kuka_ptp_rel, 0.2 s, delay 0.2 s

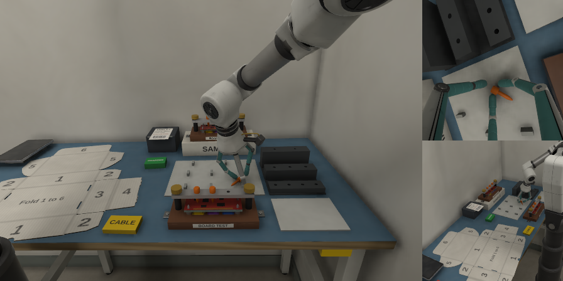R joints 63 77 -100 105 -134 51 97, 431 -451 17, 32 -19 -93, -62 70 -36, 26, tips 0 -19 199, 17 9 199, -17 10 199. Torso joints 530. Base. Camera -218 -435 435, 91 11 -41, 10 -99 -4

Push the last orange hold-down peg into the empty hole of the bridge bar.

PTP_REL {A1 1.03, A2 0.77, A3 0.80, A4 -1.90, A5 7.38, A6 0.10, A7 -3.19}
GRIP(28.1)
